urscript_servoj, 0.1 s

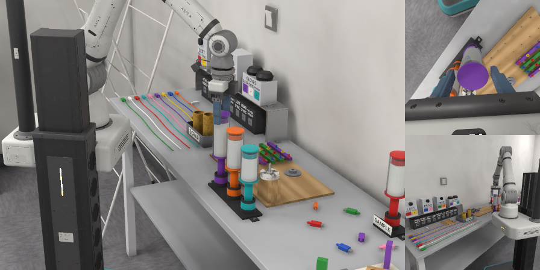R joints 104 20 111 0 50 0, -52 -461 236, 0 0 -100, 97 -23 0, 66. Torso joints 518. Base. Camera -1940 -694 919, 92 14 -36, 15 -99 0
servoj([1.8102, 0.3420, 1.9379, 0.0037, 0.8659, -0.0059])
rq_move(101)
set_torso([0.518])
set_base([0.000, 0.000, 0.0000])

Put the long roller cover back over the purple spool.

servoj([1.8086, 0.2967, 1.9100, 0.0035, 0.9384, -0.0040])
rq_move(45)
set_base([0.000, 0.000, 0.0002])
